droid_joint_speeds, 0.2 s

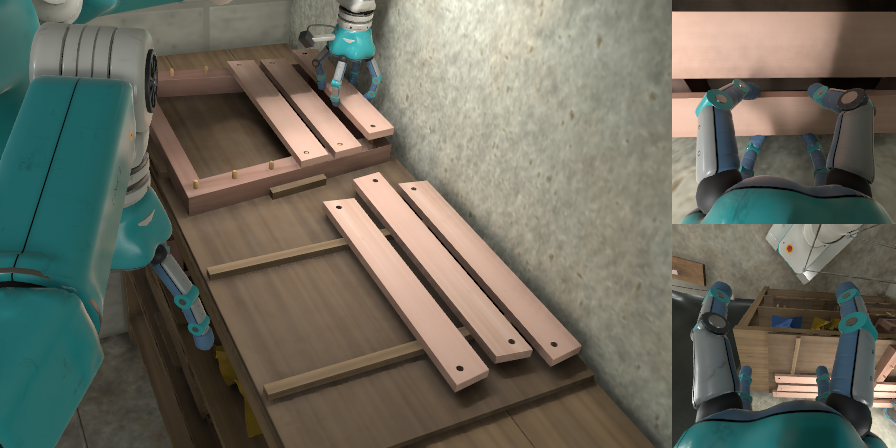R joints 92 21 -62 112 96 -100 20, 290 12 1061, 0 0 -100, 0 100 0, 126, tips 0 -73 123, 72 0 123, 0 72 123, -72 0 123. L joints 38 84 -71 26 120 -74 -57, 275 820 882, -3 0 -100, -100 7 3, 70, tips 0 42 123, 42 0 123, 0 -41 123, -41 0 123. Torso joints 469. Base. Camera 543 -377 1508, -17 78 -60, 96 28 9

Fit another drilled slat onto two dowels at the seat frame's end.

[0.00, 0.00, 0.00, 0.00, 0.00, 0.00, 0.00, 0.00, 0.000, 0.000, 0.000, 0.000, 0.000, 0.000, 0.000, 0.000, 0.000, 0.000, 0.000, 0.000, -0.02, -0.19, 0.03, -0.29, 0.00, 0.00, -0.13, 0.56, 0.000, 0.000, 0.000, -0.005, 0.000, 0.000, 0.000, 0.000, 0.000, 0.000, 0.000, 0.000, 0.000, 0.000, 0.000, 0.00]
